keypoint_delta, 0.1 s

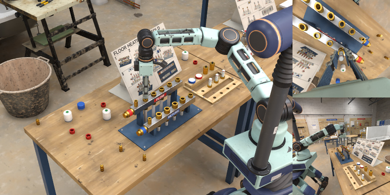R -3 1067 1389, -1 100 -1, 4 -1 -100, 25. Base. Camera 1253, 0 62 78, 100 0 0

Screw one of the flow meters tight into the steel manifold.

R500506500501501477499501525
